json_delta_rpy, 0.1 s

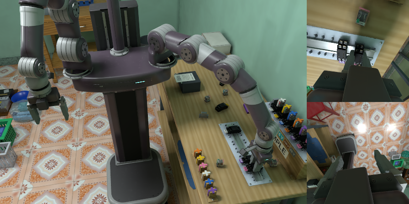R 306 -278 324, 0 0 -100, 0 -100 0, 94. L 461 513 35, -1 0 -100, 100 0 -1, 22. Base. Camera 1060 5 985, -75 10 -65, 16 99 -3

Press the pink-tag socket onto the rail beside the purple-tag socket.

{"left": {"position": {"x": 0.0, "y": 0.0, "z": -1.2}, "grip": 0.00}}
